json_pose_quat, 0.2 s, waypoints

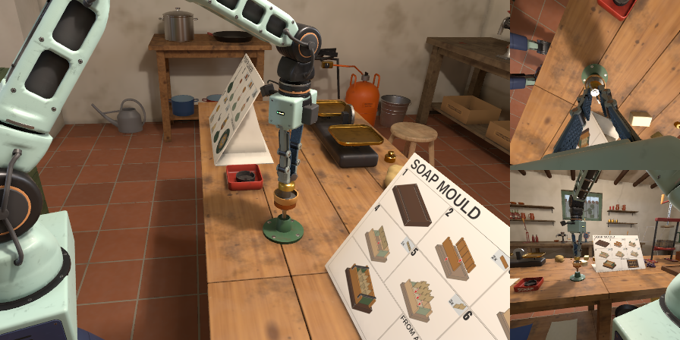R 557 106 166, 0 1 -100, 85 52 1, 18. Camera 180 -560 577, 36 80 -47, 92 -39 3
{"arm": {"position": [0.557, 0.106, 0.166], "rotation": [0.002, -0.487, -0.873, -0.005], "gripper": 0.018}}

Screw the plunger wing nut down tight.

{"arm": {"position": [0.557, 0.105, 0.165], "rotation": [0.001, -0.580, -0.815, -0.001], "gripper": 0.000}}
